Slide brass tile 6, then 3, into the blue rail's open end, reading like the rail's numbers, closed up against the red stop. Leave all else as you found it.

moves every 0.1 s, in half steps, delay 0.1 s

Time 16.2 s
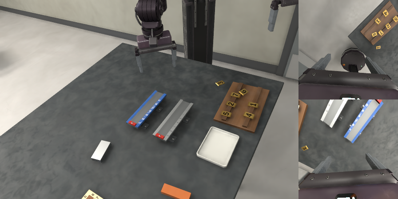C543 R493624423500600500401500490110e501565513 L604603429500600500401500490110e605563517

R500498502 L502498502
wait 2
R502498502
hold
R504498500500498500460 L504500502
R518500498500492500460 L520500502500494500500
R539500494500486500460 L544498503500488500500
R568500487500476500463 L574498504500480500500
R591498480500464500500 L590500504500476500500
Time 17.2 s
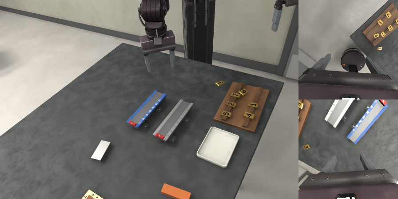C543 R499625421500600500402500482070e502565511 L610603430500600500401500483110e607563517

R603500477498458500500 L578500502498480500500
R607500475498458500500e512490461 L554498502498486500500
R607500477500458500500 L524498503
R605500477500458500500 L504498502
R607500477500458498500 L498498504
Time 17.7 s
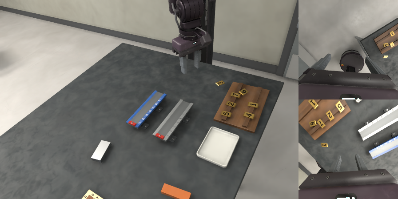C543 R527625415499600500416500445044e506562501 L625603430500600500405500470110e609563517

R607500475500458498500
R607500475500456498500
R607500477498456498500
R601500479498460500500
R593498480500464500500
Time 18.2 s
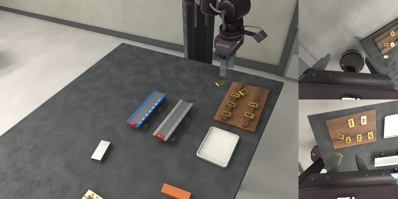C543 R557626408500600500445500416044e517553485 L625603430500600500405500470110e609563517

R568496485500472498500
R541498492498482498500
R516498500
hold
R496496504500500500500
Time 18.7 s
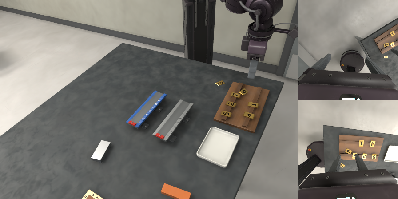C543 R571626404500600500461500408044e524546478 L625603430500600500404500470110e609563517

hold
hold
R500498502
hold
hold
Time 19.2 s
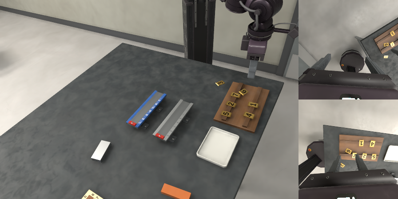C543 R570626404500600500461500408044e524545478 L625603430500600500405500470110e609563517

L498496504
hold
hold
hold
R498504504e501498492 L498504502e501504492
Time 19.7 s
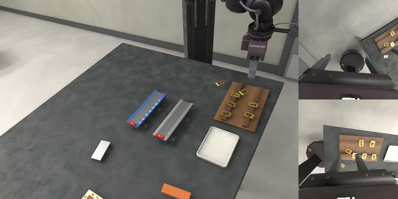C543 R570626404500600500461500408044e524545478 L625603430500600500404500470110e609563517

R498518504e501512492 L498518502e501518492
R498534502e503526492 L498534502e503532492
R498544502e505532490 L498544502e505540494
R498546502e505532490 L498548502e506542497
R498544504e503534492 L498546502e505540494
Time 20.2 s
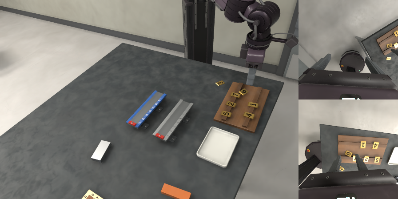C543 R570636404500600500461500408044e524553477 L625613430500600500404500470110e610572517

R498534504e502538496 L500534504e501540492
R498518504e500532500 L500516504e499532492
R498502504
hold
hold
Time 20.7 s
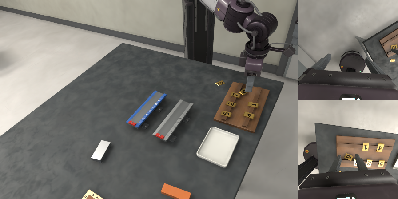C543 R570641404500600500461500408044e524560478 L625617430500600500405500470110e609578517

L498500502
hold
R494508503
R487524507
R485532506
R491528505
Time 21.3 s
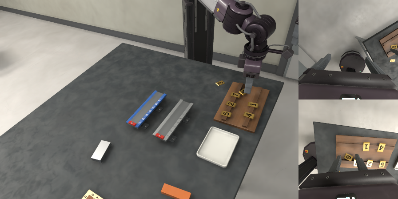C543 R569645405500600500461500408044e523560477 L625618430500600500405500470110e609578517

R498520504
R500512502
R498504504
hold
hold
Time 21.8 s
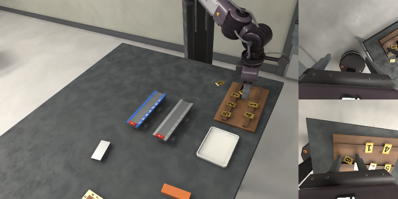C543 R569649405500600500461500408044e525558475 L625618430500600500405500470110e609578517

R498498504500502500485
hold
hold
hold
hold
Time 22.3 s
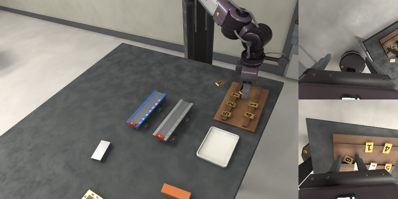C543 R569649405500600500460500408037e525558475 L625618430500600500405500470110e609578517

hold
R498498504500500500492
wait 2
R498486504
R496472504
R481466506 L498498502
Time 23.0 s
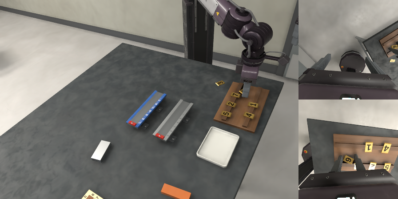C543 R568646405500600500461500408036e524560477 L625618430500600500405500470110e609578517

R463468510
R436478513
R420490516
R414500517
R416504517
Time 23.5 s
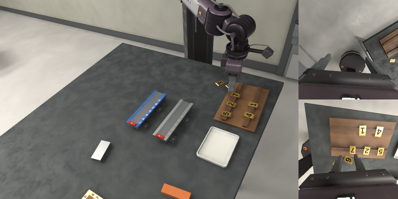C543 R552642408500600500460500408036e512570487 L625618430500600500405500470110e609578517

R428514514
R447526510500498500500
R469534507
R487536505
R498526502
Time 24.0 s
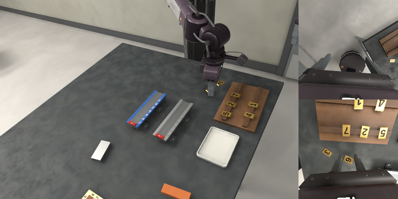C543 R540649410500600500461500408036e506572490 L625618430500600500405500470110e609578517

R500514502500500500510
R500506502498500500509
hold
hold
hold
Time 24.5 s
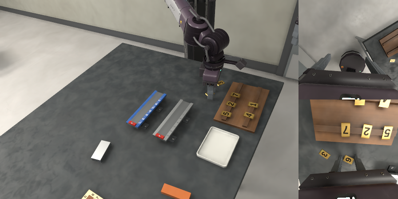C543 R540652410500600500461500408046e506572489 L625618430500600500405500470110e609578517

hold
R500496502
R500492502
R500486504500498500500
R500488504500484500500
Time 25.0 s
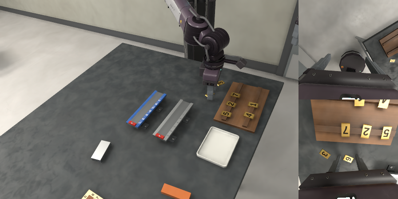C543 R540650410500600500462500408045e506572490 L625618430500600500405500470110e609578517

R498494504500466500500
R496498502500448500500
R496498502500438500483
R496496504500434500500
R495496506502432500500
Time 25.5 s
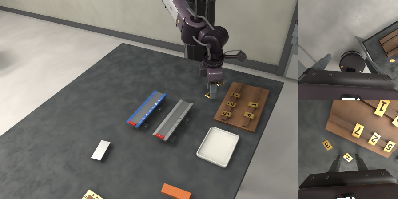C543 R539650410500600500516500401031e503571487 L625618430500600500405500470110e609578517

R496498504502434500500
R496498502500438498500
R498498504500452498500
R498498504500470500500
R500498504500486500500
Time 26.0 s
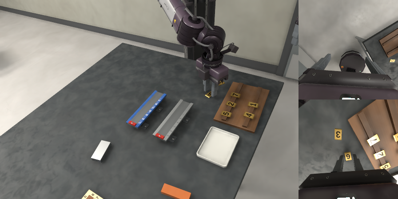C543 R538650410500600500556500417028e500568482 L625618430500600500405500470110e609578517

R500498502
hold
R500498502500500500500
hold
R500502502500498500500
R500506502
R498508502500498500500
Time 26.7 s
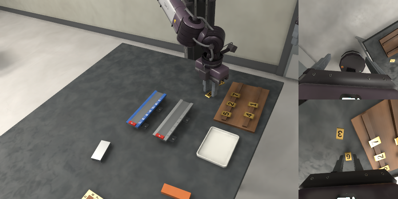C543 R539650410500600500559500419028e500568481 L625618430500600500405500470110e609578517

R498508502500496500500
R500504502
hold
R500500502498500500487
hold
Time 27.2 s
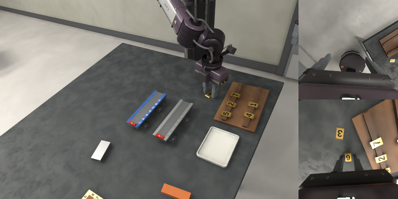C543 R538652410500600500560500420028e500567481 L625618430500600500404500470110e609578517

hold
R500500502
hold
hold
R500482502500500500495
R500462504500502500500
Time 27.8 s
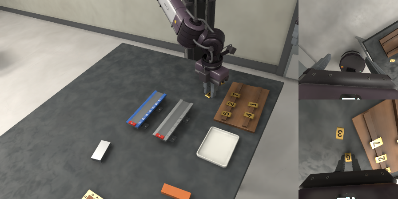C543 R538651410500600500560500420019e500568481 L625618430500600500405500470110e609578517

R492440503500510500500
R475432505500520500500
R447450508502542500500
R422474512502564500500e502522540
R410490514500574500500
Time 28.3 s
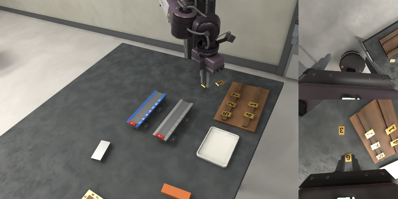C543 R530638411500600500539500408019e501572490 L625618430500600500405500470110e609578517

R408498514500576500500
R408500512500576502500
R412498513500574502500
R416500513500570500500
R424504512500564500500
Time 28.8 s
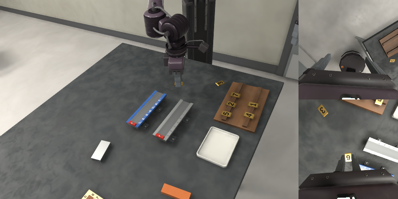C543 R503638414500600500463500407019e498576500 L625618430500600500404500470110e609578517

R447510508500544502500
R469516505500524502500
R488510503500510500500
R498502504
hold
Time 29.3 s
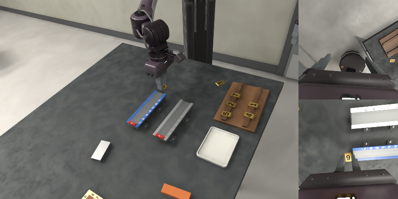C543 R495640415500600500443500418019e495577501 L625618430500600500405500470110e609578516

hold
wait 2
R502498502
R502498504
hold
hold
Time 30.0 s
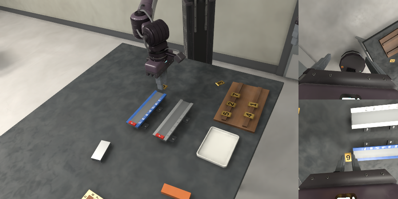C543 R495640416500600500443500418019e496577502 L625618430500600500405500470110e609578517

hold
R500510498500502500500
R498520496
R496518498
R496510500
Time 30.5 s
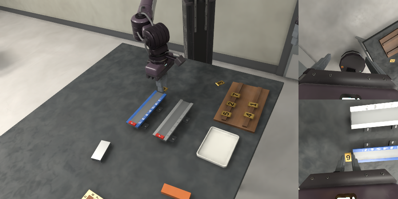C543 R495644415500600501442500418019e494576501 L625618430500600500405500470110e609578517

R500504500
hold
hold
hold
R500500498
R498500496
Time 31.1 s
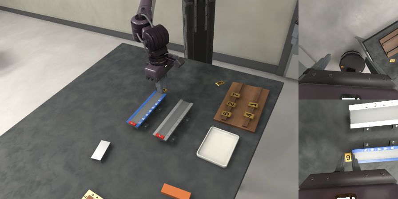C543 R495644415500600500442500418019e493576500 L625618430500600500404500470110e609578516

R497498492
R491498487
R488498485
R482498478
R484498478
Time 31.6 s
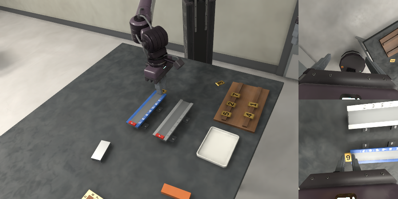C543 R494644413501600502444502417019e493575497 L626617431500600499405500470110e609578516

R484498478
hold
hold
R491500487
R496500496
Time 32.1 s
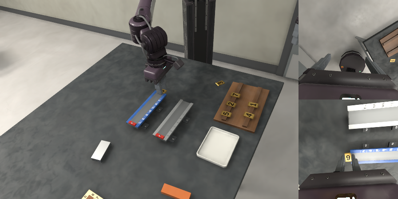C543 R494644413501600503444503417019e493575496 L625618430500600500404500470110e610578516

R502500502
R505500509
hold
hold
hold
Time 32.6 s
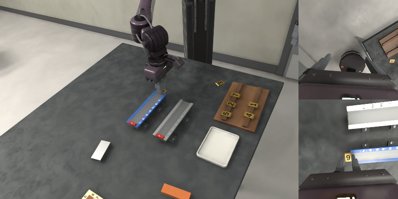C543 R494644414500600500442500418019e493576500 L625618430500600500405500470110e609578516

R503498506
hold
hold
R498498500
R496498498
R494498495
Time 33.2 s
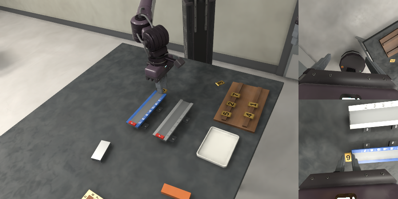C543 R494644414500600500442500418019e493576500 L625618430500600500404500470110e609578517

R493498493
hold
hold
hold
R496498498
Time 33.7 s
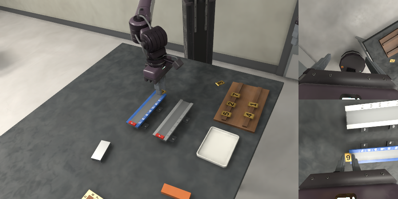C543 R493644413500600500442500418019e493576499 L625618430500600500405500470110e609578517

R495498493
R491498489
R493498491
R496498496
hold
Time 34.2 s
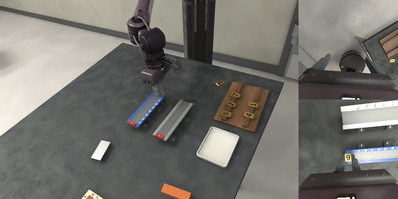C543 R492644410500600500442501418019e492575496 L625618430500600500404500470110e609578517

hold
R500498502500500500510
R500498502500500500506
hold
hold
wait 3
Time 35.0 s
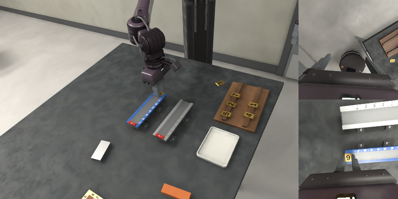C543 R492644410500600500442500418025e492575496 L625618430500600500405500470110e609578517

hold
hold
R496498496
R493498489
R490498485
R487498487
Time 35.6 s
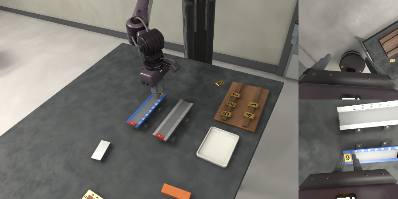C543 R490644408500600501442501418025e491573494 L625618430500600500405500470110e609578517

R491498491
hold
hold
hold
R502490504
R504480504500500500503
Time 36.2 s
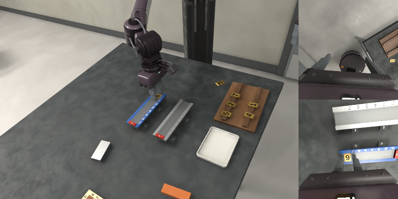C543 R489644407500600500442500418025e490573492 L625618430500600500405500470110e609578517

R513470507500496500500
R525466511500490500500
R552474518500478500500
R578486524500464500500
R594496528500458500500
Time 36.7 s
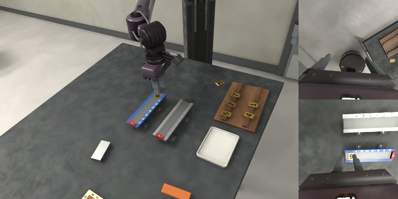C543 R498637409500600500453500412028e496575496 L625618430500600500405500470110e609578517

R595498530500456500500
R595498530500456500500
R597500531500458500500
R595500530500458500500
R596498528500456500500
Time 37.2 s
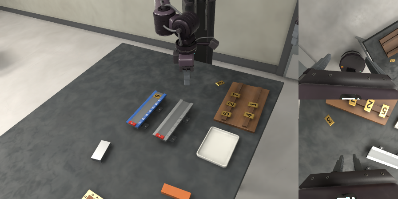C543 R526637418500600500496500400028e503576499 L625618430500600500404500470110e609578517

R596498528500456500500
R594500528500458498500
R584506527500462498500
R570516524500468500500
R543524515500480500500
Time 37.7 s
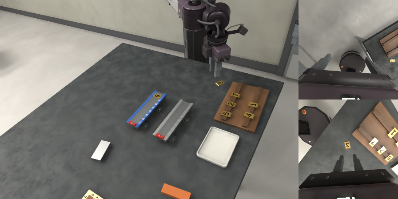C543 R549639424500600500531500405028e507575497 L625618430500600500405500470110e609578517

R517526508500492498500
R504516504500498498500
R500504502
hold
hold
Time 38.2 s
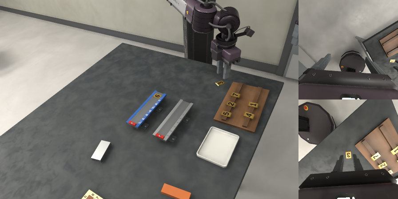C543 R553643426500600500537500407028e506575495 L625618430500600500405500470110e609578517

R498508500
R494520499
R490528499
R490530499
R496526500
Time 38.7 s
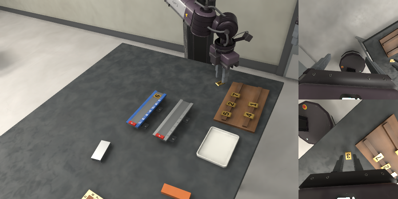C543 R551649425500600500537500407028e503574493 L625618430500600500405500470110e609578517

R498518500
R498510502
hold
hold
R500498504500502500487
hold
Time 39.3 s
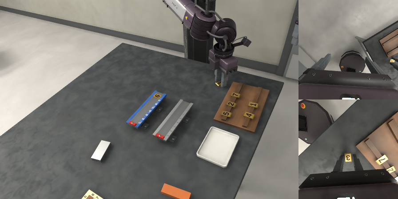C543 R551652425500600500537500407028e503573492 L625618430500600500405500470110e609578517

R500498502500500500500
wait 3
R500500502500500500495
hold
hold
R500482502
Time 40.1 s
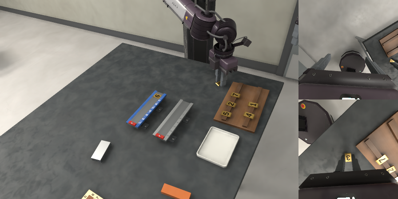C543 R551652425500600500537500407019e503573492 L625618430500600500405500470110e609578517

R498460502
R488440501500506500500
R472434497500514500500
R438452493500530500500
R409476488500546500500
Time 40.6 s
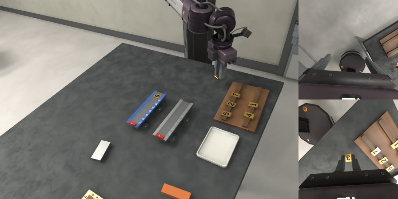C543 R547639424501600500529499404019e506576498 L625618430500600500405500470110e609578517

R393492485500554500500
R391498482500554502500
R391500484502554502500
R391498484500556500500
R395498485500554500500
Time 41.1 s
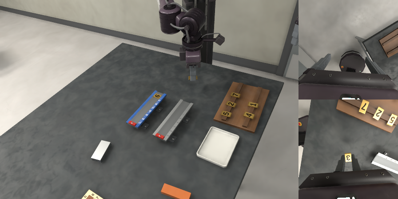C543 R518638419500600501479501402019e501577502 L625618430500600500404500470110e609578516

R399500485500550502500
R417508487500542502500
R439518489498532502500
R466522494498516500500
R488524499500506500500
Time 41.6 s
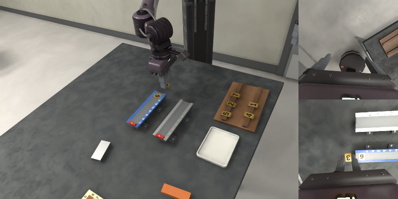C543 R496641415500600500443500418019e495577501 L625618430500600500405500470110e609578517

R498518500
R500510500
hold
hold
hold
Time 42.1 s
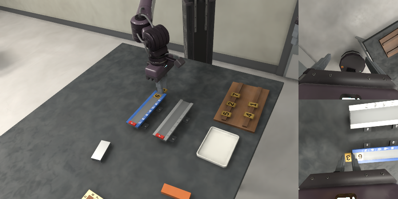C543 R495644415500600500442500419019e493576500 L625618430500600500404500470110e609578517

R500500500500498500500
R496498496
R495498491
R491498489
R487498487
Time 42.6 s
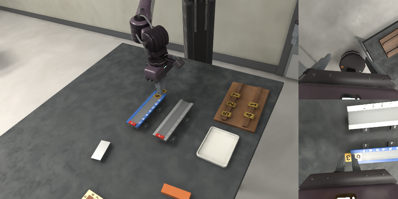C543 R494644413500600501443501418019e492576498 L625618430500600500405500470110e609578516

R482498480
R484498478
hold
L500498502
hold
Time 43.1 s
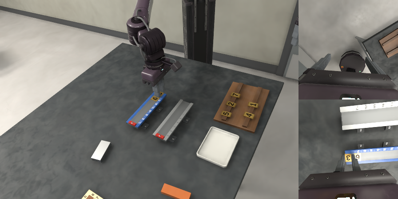C543 R492644410500600500443500418019e491574496 L625618430500600500404500470110e609578516

R502498504
hold
R500498502500500500510 L500500502
R500498502500500500506
hold
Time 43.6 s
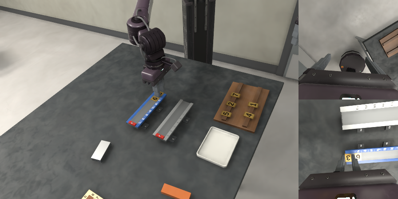C543 R492644410500600500443500418019e491574496 L625618430500600500405500470110e609578517

hold
hold
hold
R498498498
R493498491
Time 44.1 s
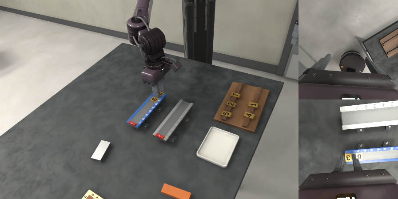C543 R492644410500600500443500418025e491574495 L625618430500600500405500470110e609578517

R488498485
R486498482
R488498485
L500498502
R505492507500500500505
